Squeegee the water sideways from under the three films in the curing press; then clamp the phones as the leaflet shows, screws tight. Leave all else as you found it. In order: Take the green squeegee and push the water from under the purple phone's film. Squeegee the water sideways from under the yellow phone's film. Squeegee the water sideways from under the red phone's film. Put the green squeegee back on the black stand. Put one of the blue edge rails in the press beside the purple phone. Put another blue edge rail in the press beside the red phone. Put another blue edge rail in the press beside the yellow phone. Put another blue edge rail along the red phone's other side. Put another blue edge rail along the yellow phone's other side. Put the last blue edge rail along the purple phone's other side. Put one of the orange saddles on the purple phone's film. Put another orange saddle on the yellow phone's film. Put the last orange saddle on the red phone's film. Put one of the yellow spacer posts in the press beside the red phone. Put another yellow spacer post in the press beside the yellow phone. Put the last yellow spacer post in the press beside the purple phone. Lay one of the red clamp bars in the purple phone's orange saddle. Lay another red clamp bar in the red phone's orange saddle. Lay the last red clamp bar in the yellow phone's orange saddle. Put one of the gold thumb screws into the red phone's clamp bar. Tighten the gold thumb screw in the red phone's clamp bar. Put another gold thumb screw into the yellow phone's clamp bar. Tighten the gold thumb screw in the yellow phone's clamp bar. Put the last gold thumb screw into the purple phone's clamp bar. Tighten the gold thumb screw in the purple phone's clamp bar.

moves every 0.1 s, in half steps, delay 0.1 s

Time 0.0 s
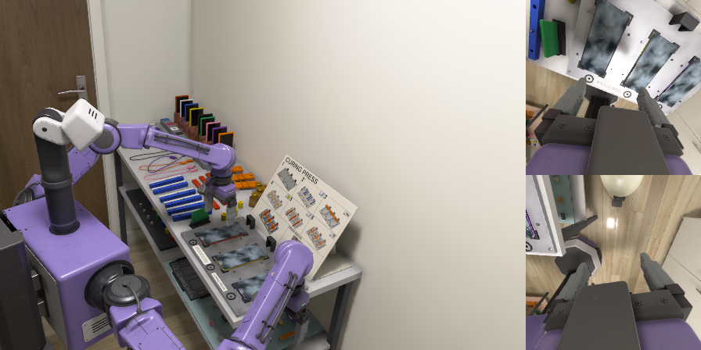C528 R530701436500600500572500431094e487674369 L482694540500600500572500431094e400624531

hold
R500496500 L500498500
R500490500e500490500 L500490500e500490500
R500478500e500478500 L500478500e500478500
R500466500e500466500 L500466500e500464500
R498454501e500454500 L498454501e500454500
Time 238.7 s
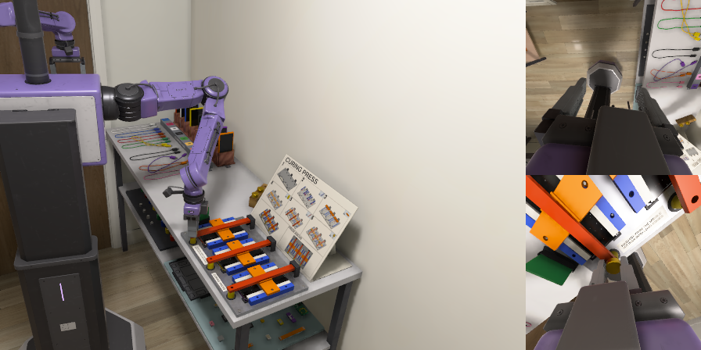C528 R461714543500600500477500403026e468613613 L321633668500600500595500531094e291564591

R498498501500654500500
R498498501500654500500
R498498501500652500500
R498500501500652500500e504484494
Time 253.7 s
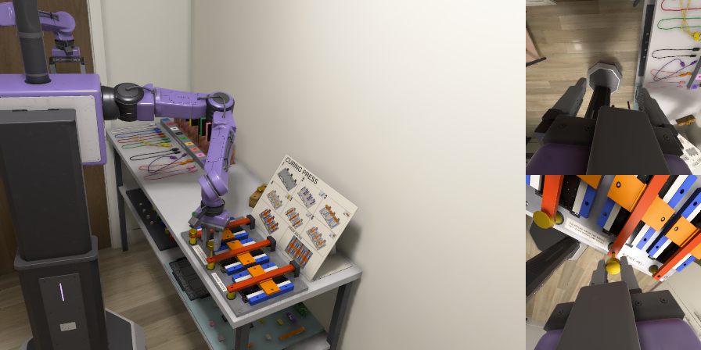C528 R479703513500600500595500468026e475619592 L321633668500600500595500531094e291564591

R500506500
R500512500
R500518500
R499522498
R499526498
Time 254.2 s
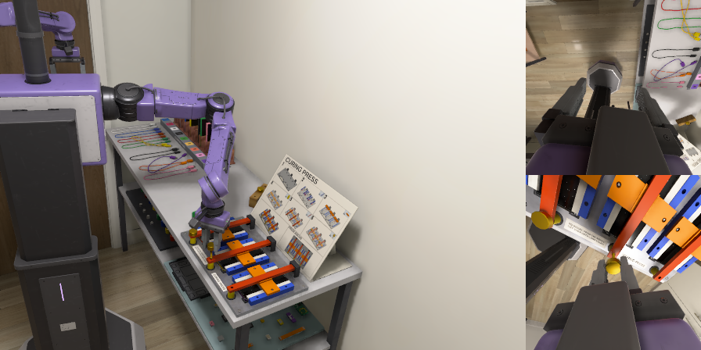C528 R479705513500600500595500468026e475620591 L321633668500600500595500531094e291564591

R498530501
R498534501
R498534501
R500530500
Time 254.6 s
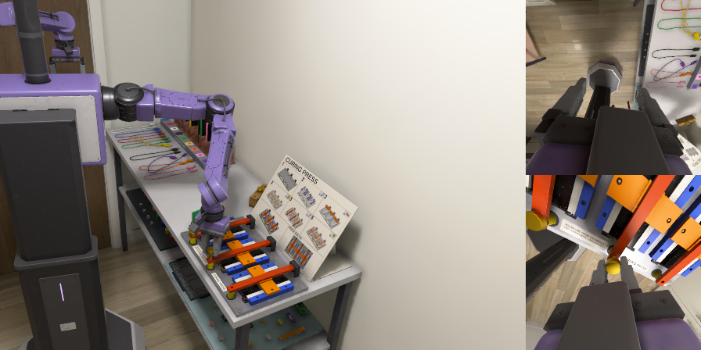C528 R479710513500600500595500468026e475621589 L321633668500600500595500531094e291564591

R500524500
hold
hold
hold
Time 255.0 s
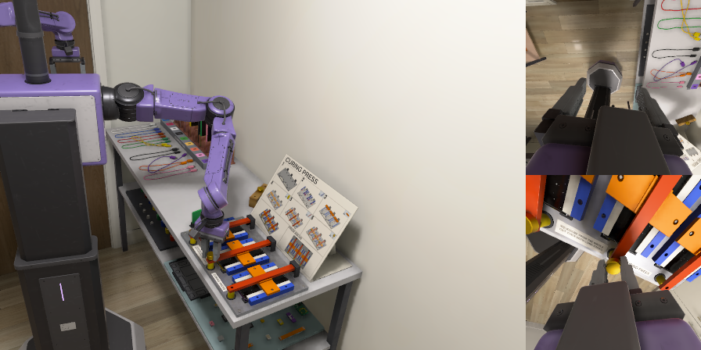C528 R479713513500600500595500468026e475622588 L321633668500600500595500531094e291564591

hold
R500502500500544500500
R500502500500590500500
R500502500500626500500
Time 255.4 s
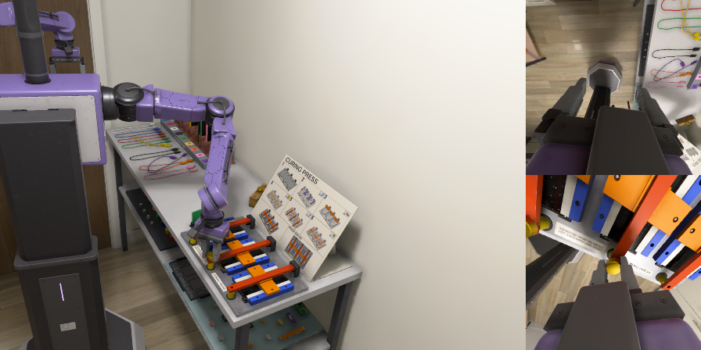C528 R479713513500600500588500452026e475622588 L321633668500600500595500531094e291564591

R500502500500642500500
R500502500500648500500
R500502500500650500500
R500502500500650500500
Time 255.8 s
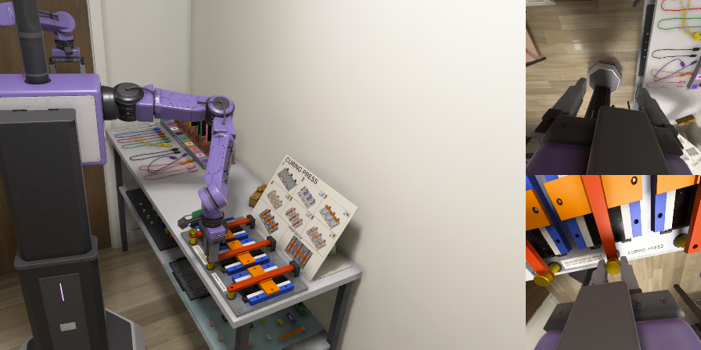C528 R479713513500600500529500404026e475622588 L321633668500600500595500531094e291564591

R500502500500650500500
R500502500500650500500
R500500500500650500500
R500500500500650500500
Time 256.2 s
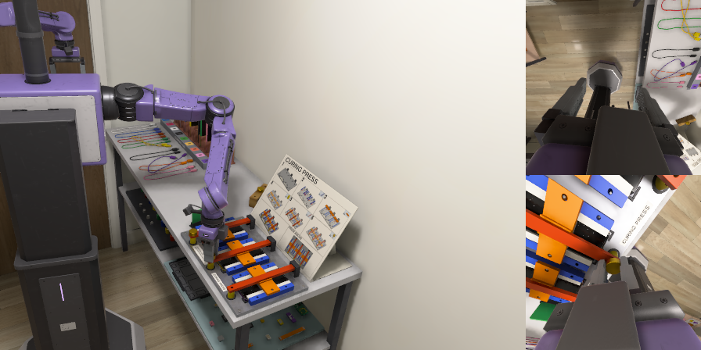C528 R479714513500600500451500413026e475621588 L321633668500600500595500531094e291564591

R498500501500650500500
R498500501500648500500
R498500501500648500500
R498500501500648500500e496504502
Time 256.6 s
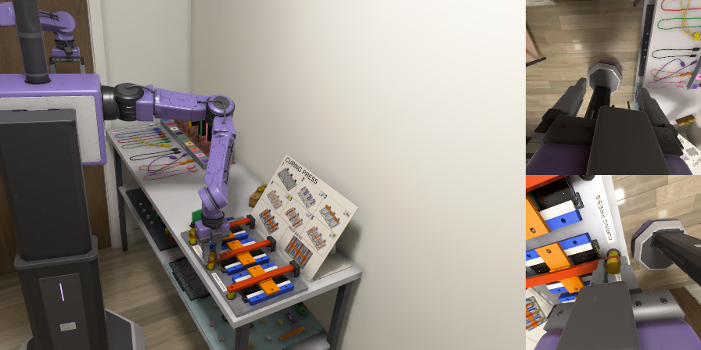C528 R479714513500600500403500475026e476621588 L321633668500600500595500531094e291564591

R500500500500648500500
R500500500500648500500
R500500500500648500500
R500500500500650500500
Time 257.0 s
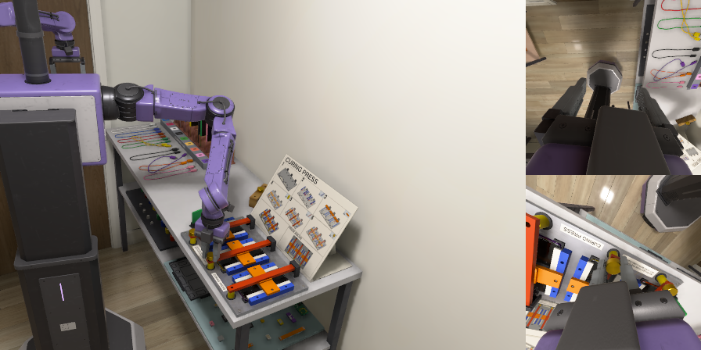C528 R479714513500600500415500552026e475621588 L321633668500600500595500531094e291564591

R500500500500650500500
R500500500500650500500
R500500500500648500500
R500500500500648500500
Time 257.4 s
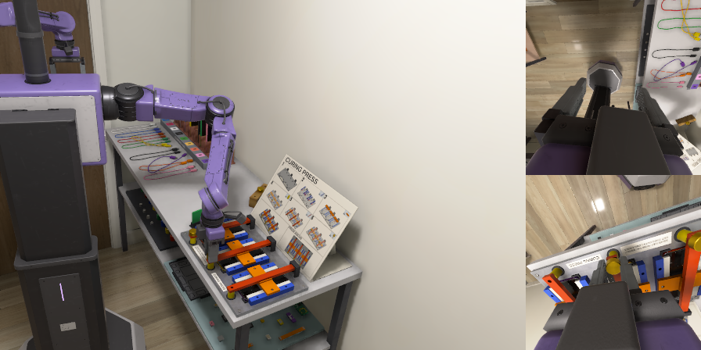C528 R479714513500600500479500598026e476621588 L321633668500600500595500531094e291564591

R500500500500648500500
R500500500500648500500
R500500500500642500500
R500500500500604500500
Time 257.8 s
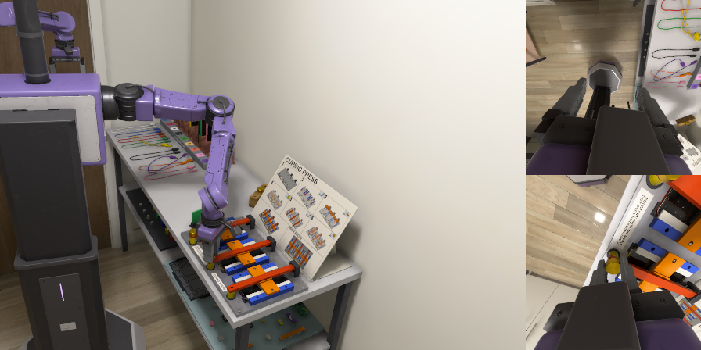C528 R479714513500600500547500588026e476621587 L321633668500600500595500531094e291564591

hold
hold
R500500500500508500500
hold
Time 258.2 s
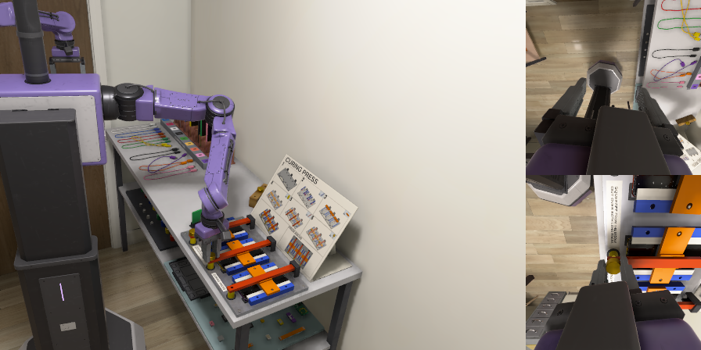C528 R479714513500600500575500566026e476621587 L321633668500600500595500531094e291564591

hold
hold
R500500500500500500512
hold
hold
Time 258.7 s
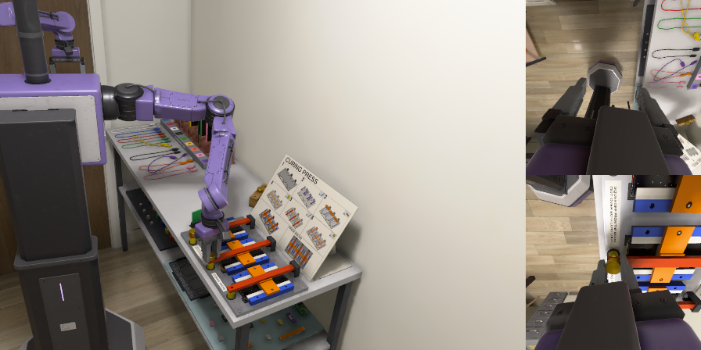C528 R479714513500600500575500566038e476621587 L321633668500600500595500531094e291564591

hold
R500500500500494500500
R500500500500456500500
R500500500500412500500
R500500500500374500500
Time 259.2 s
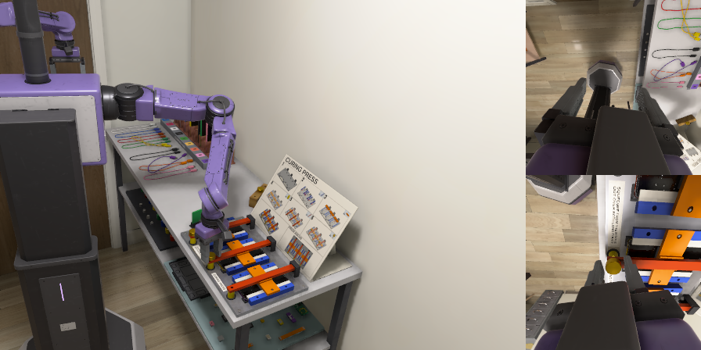C528 R479714513500600500562500578038e476621587 L321633668500600500595500531094e291564591

R498500501500358500500
R498500501500352500500
R498500501500350500500
R500500500500350500500
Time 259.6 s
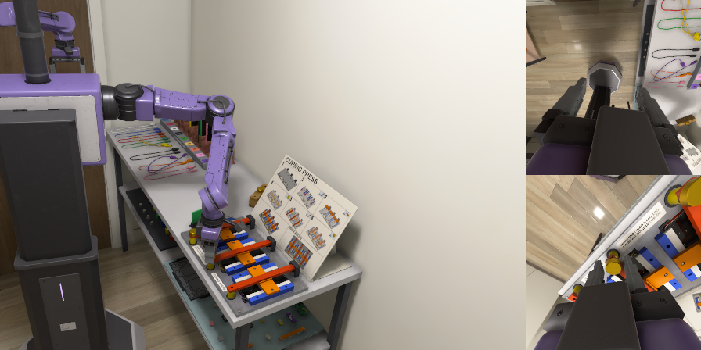C528 R479714513500600500489500599038e476621588 L321633668500600500595500531094e291564591

R500500500500350500500
R500500500500350500500
R500498500500348500500
R499498498500348500500
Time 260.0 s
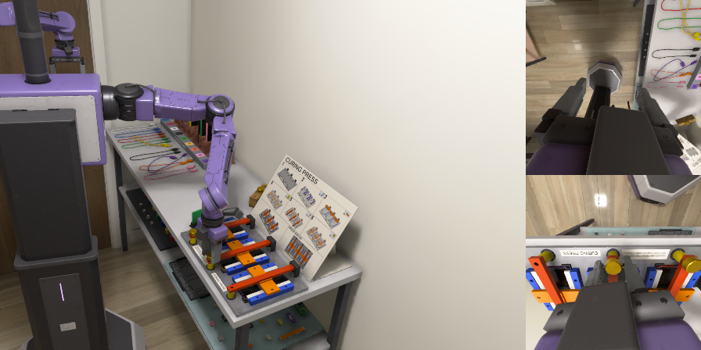C528 R479714513500600500420500560038e476621588 L321633668500600500595500531094e291564591

R499498498500348500500
R500500500500350500500
R500500500500350500500
R500500500501350502500
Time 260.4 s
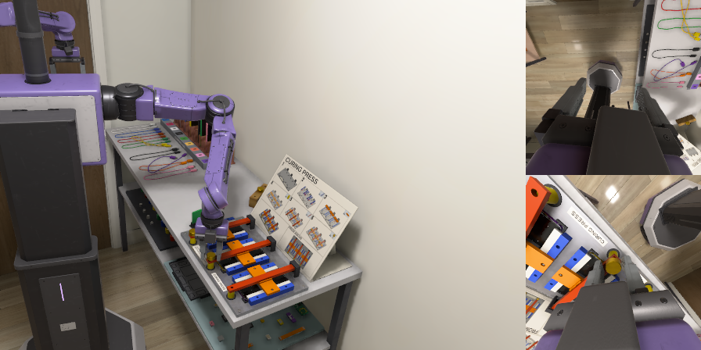C528 R479714513500600500402500483038e476620588 L321633668500600500595500531094e291564591

R500500500501350502500
R500500500500350500500
R500500500500350500500
R500500500500350500500
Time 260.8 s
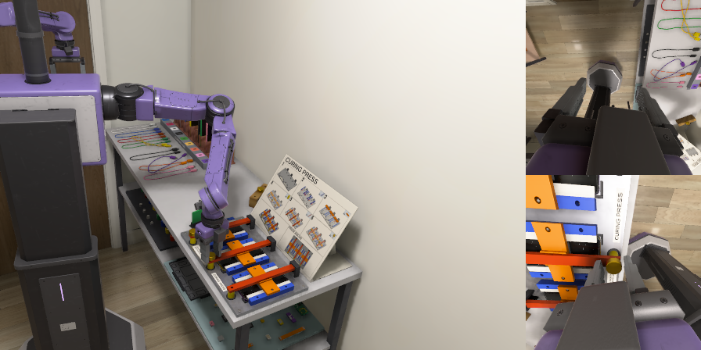C528 R479714513500600500445500416038e476620588 L321633668500600500595500531094e291564591

R500500500500348500500e496508502
R500500500500348500500
R500500500500348500500
R500500500500350500500
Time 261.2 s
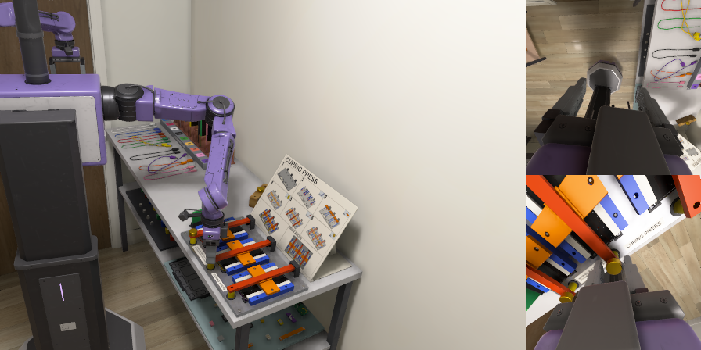C528 R479714513500600500524500403038e476621588 L321633668500600500595500531094e291564591

R499498498500350500500
R500500500500350500500
R499500498500350500500
R500500500499350498500
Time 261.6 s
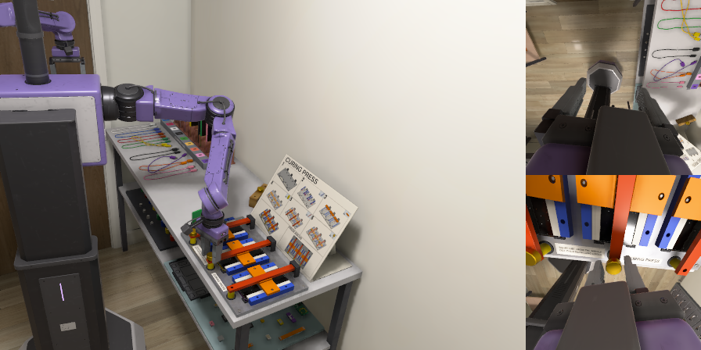C528 R479714513500600500587500451038e476621588 L321633668500600500595500531094e291564591

R500500500499356498462
R498500501499394498500
hold
hold
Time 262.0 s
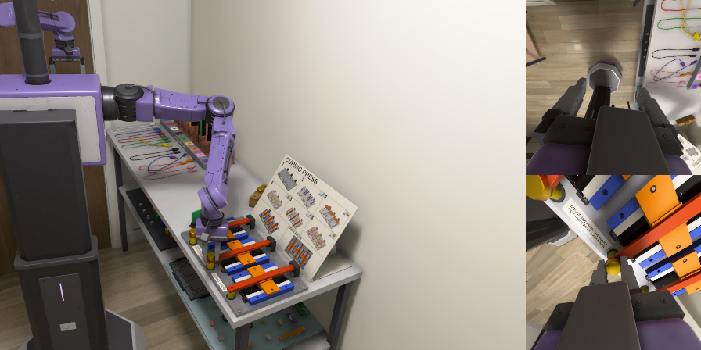C528 R479714513500600500599500512026e476621588 L321633668500600500595500531094e291564591

R500500500500500500500
R500500500500542500500
R500500500500588500500
R500500500500624500500
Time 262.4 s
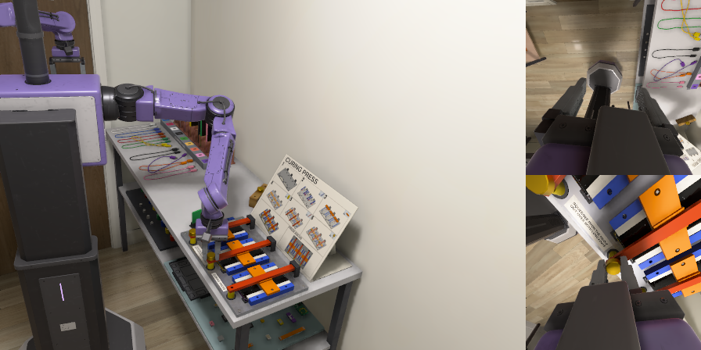C528 R479714513500600500600500497026e476621588 L321633668500600500595500531094e291564591

R500500500500642500500
R500500500500648500500
R500500500500650500500
R500498500500650500500
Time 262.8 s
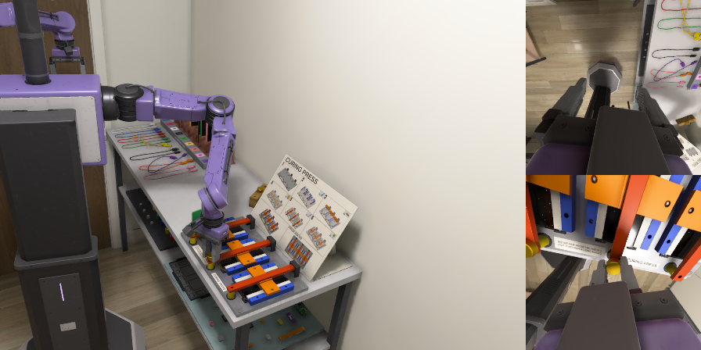C528 R479714513500600500569500428026e476621588 L321633668500600500595500531094e291564591

R500498500500650500500
R498498501500652500500
R498498501500652500500
R498498501500652500500
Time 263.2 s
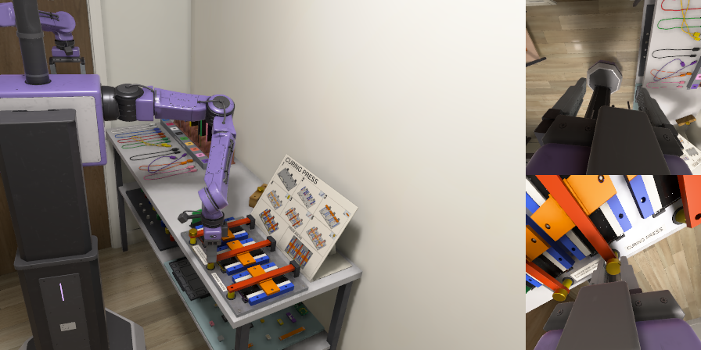C528 R479714513500600500494500400026e476621588 L321633668500600500595500531094e291564591

R498498501500650500500
R498498501500650500500e499506503 Le500498500
R498498501500650500500
R498500501500650500500
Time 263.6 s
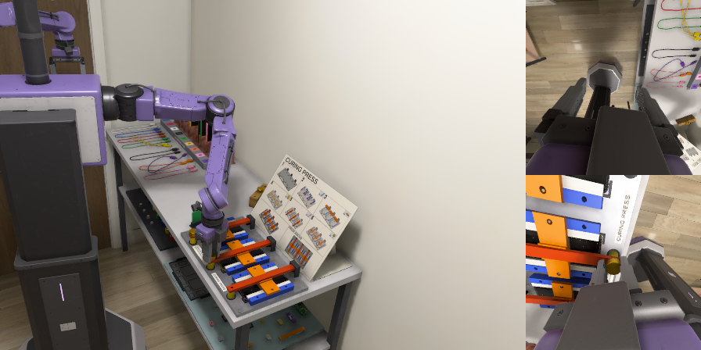C528 R479714513500600500423500436026e476621588 L321633668500600500595500531094e291564591

R498500501500650500500
R498500501500652500500
R498500501500652500500
R499500503500652500500
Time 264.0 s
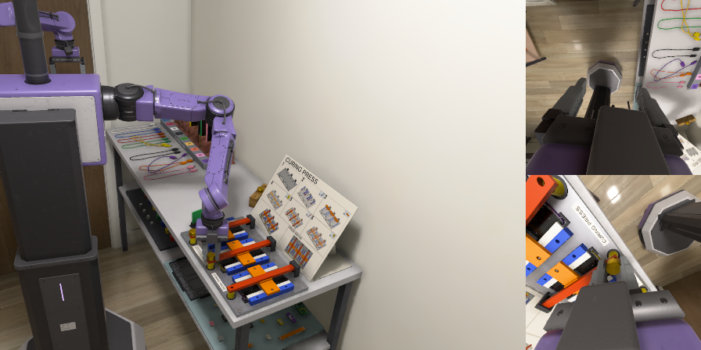C528 R479714513499600500401499512026e476621588 L321633668500600500595500531094e291564591

R499500503500650500500
R501500502500650500500
R501500502500650500500
R501500502500650500500
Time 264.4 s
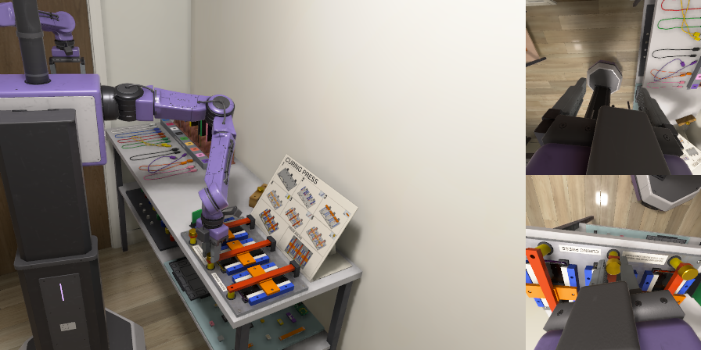C528 R479714513499600500441499580026e476621587 L321633668500600500595500531094e291564591

R501500502500650500500
R501500502500652500500
R500500500500652500500
R500500500500652500500
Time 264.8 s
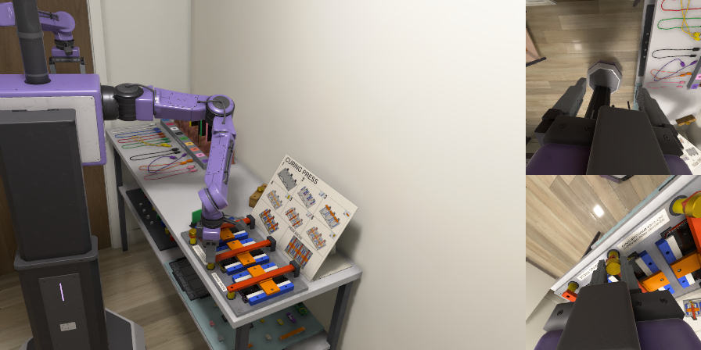C528 R479714513500600501518499598026e476620587 L321633668500600500595500531094e291564591

R500498500500644500500
R500498500500606500500
hold
hold
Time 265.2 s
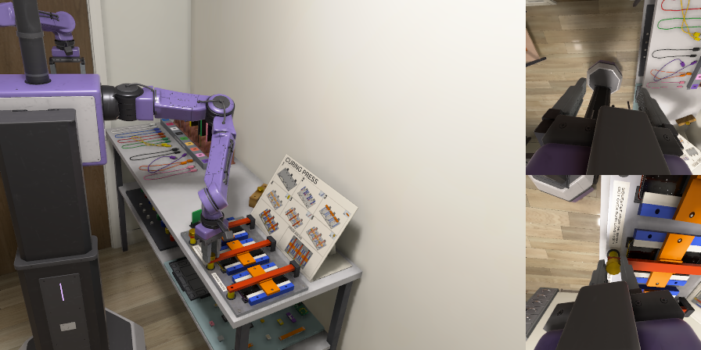C528 R479714513500600501573500568026e476620587 L321633668500600500595500531094e291564591

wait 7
R500496500
hold
hold
R500496500500500500512
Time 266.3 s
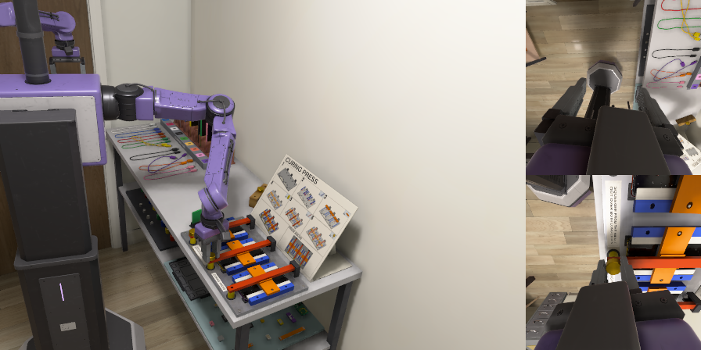C528 R479714513500600501575500566026e476620587 L321633668500600500595500531094e291564591

hold
hold
hold
R500502500500494500500
R500502500500456500500
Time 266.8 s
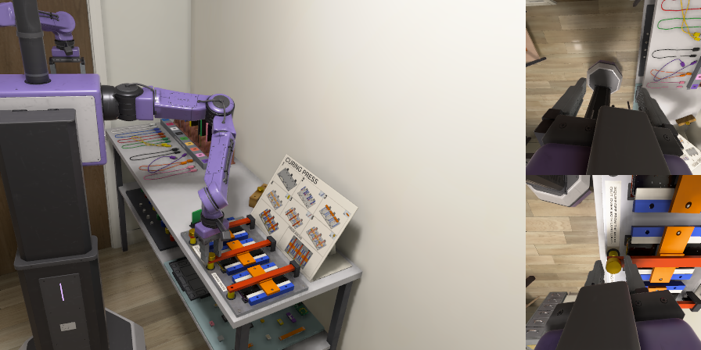C528 R479713513500600501575500566038e476620587 L321633668500600500595500531094e291564591

R500500500500412500500
R498500501500376500500
R499498498500358500500
R500500500500352500500
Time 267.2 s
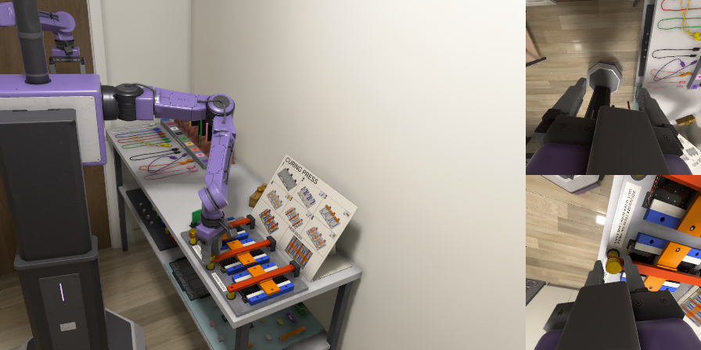C528 R479714513500600500539500592038e476620587 L321633668500600500595500531094e291564591

R500500500500350500500
R500500500500350500500
R498500501500350500500
R499500498500350500500
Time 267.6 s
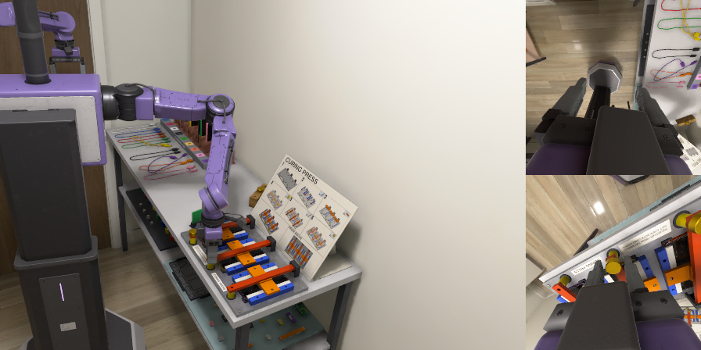C528 R479714513500600500460500592038e476620587 L321633668500600500595500531094e291564591

R499500498500350500500
R499500498500350500500
R500500500500350500500
R500500500500350500500
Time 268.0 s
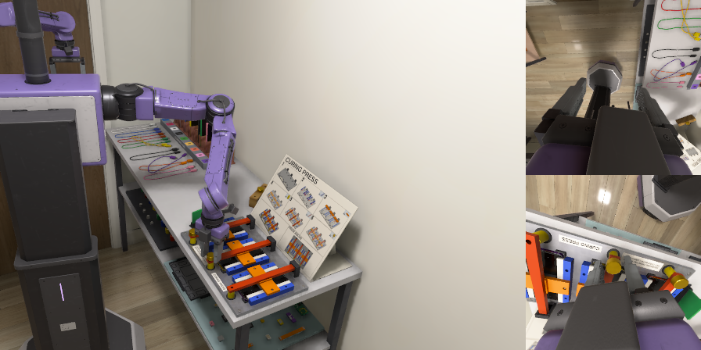C528 R479714513500600500406500534038e476620587 L321633668500600500595500531094e291564591

R500500500500348500500
R500498500500348500500
R500498500500350500500
R500500500500350500500
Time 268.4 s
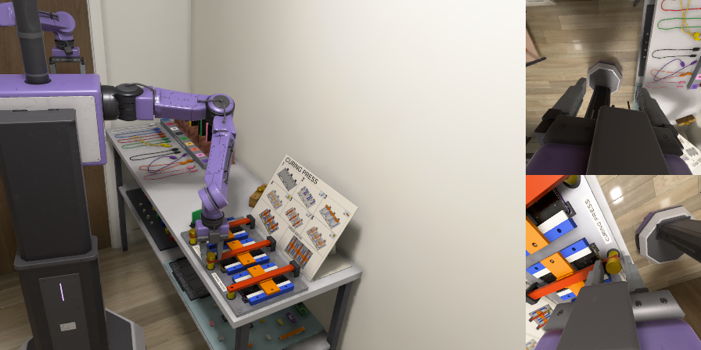C528 R479714513500600500411500454038e476620587 L321633668500600500595500531094e291564591

R500500500500350500500
R500500500500350500500
R500500500500350500500
R500500500500350500500
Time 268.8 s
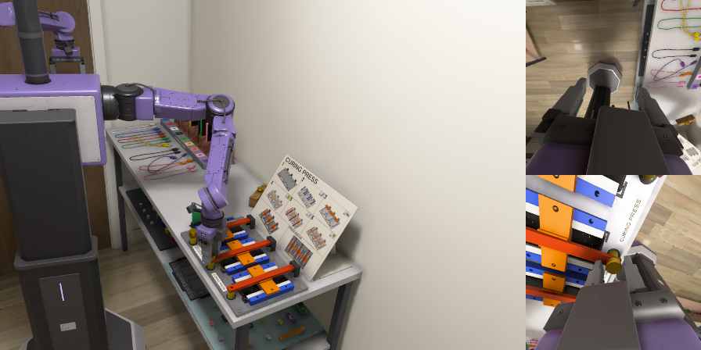C528 R479714513500600500463500407038e476620587 L321633668500600500595500531094e291564591

R500500500498350501500e497508504
R500500500498350501500
R498500501500350500500
R498498501500350500500
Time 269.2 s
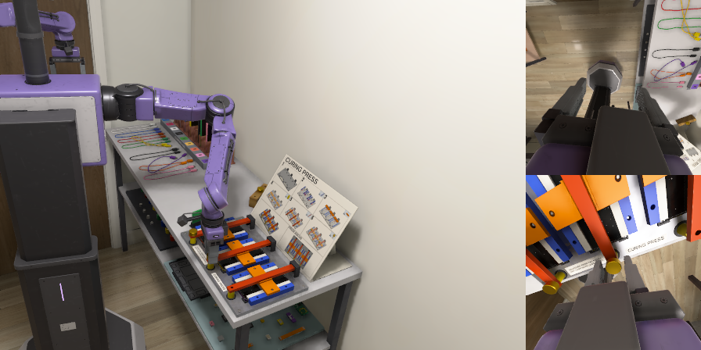C528 R479714513500600500551500414038e476621588 L321633668500600500595500531094e291565591

R498500501500348500500
R500500500500348500500
R500500500500356500462
R500500500500396500500
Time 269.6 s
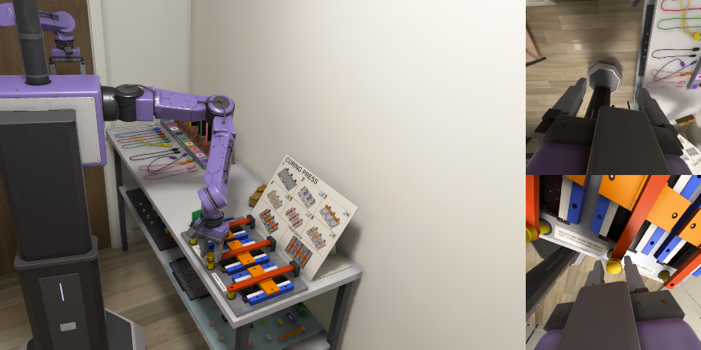C528 R479714513500600500598500478037e476621588 L321633668500600500595500531094e291565591

R500500500500440500500
hold
R500500500500500500500
R500500500500542500500
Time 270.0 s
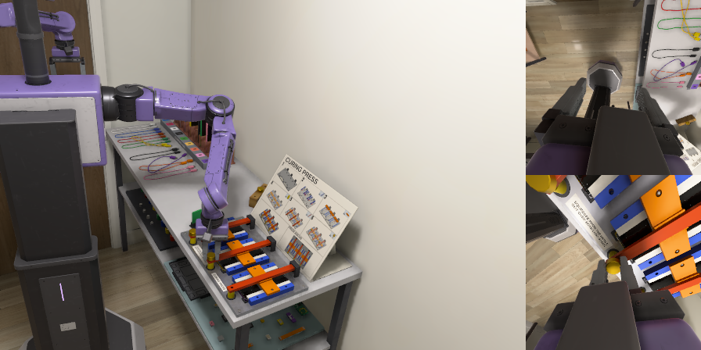C528 R479714513500600500599500514026e476621588 L321633668500600500595500531094e291565591

R500500500500588500500
R500500500500624500500
R500500500500642500500
R500500500500648500500
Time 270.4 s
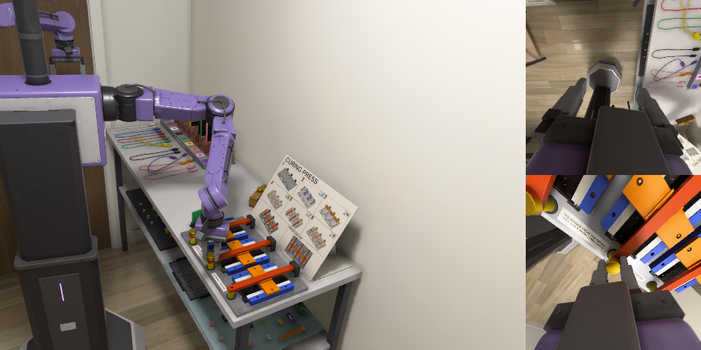C528 R479714513500600500595500469026e476621588 L321633668500600500595500531094e291565591

R499500498500650500500
R499500498500650500500
R499500498500650500500
R498500501500650500500
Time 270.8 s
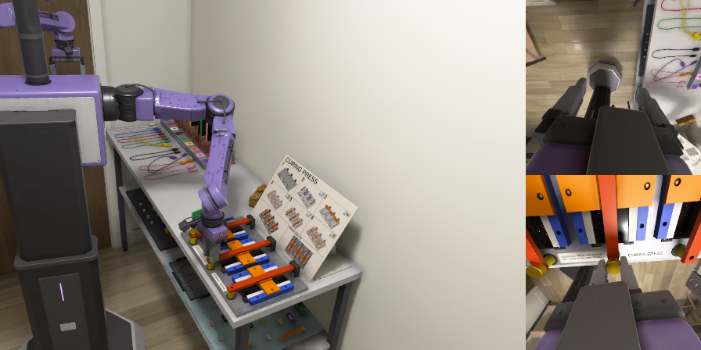C528 R479714513500600500543500410026e476620587 L321633668500600500595500531094e291565591

R498500501500650500500
R498498501500652500500
R498498501500652500500
R498498501500650500500
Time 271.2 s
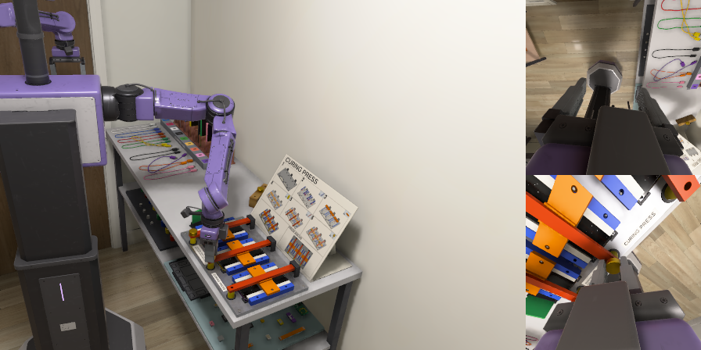C528 R479714513500600500464500407026e476620587 L321633668500600500595500531094e291565591

R498498501500650500500
R498500501500650500500
R498500501500650500500e498506501 Le500498500
R498500501500650500500
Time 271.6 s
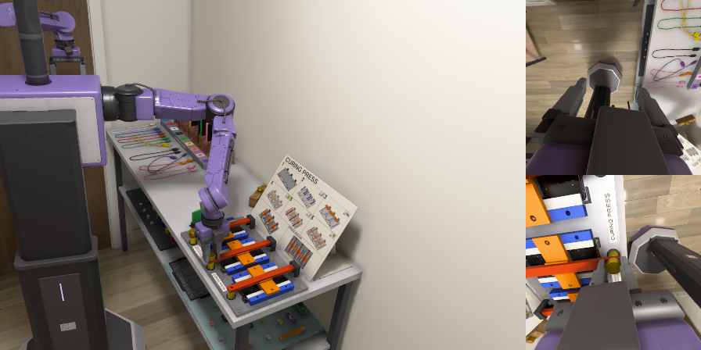C528 R479714513500600500407500462026e476620587 L321633668500600500595500531094e291565591

R498500501500650500500
R498500501500650500500
R498500501500652500500
R500500500500652500500
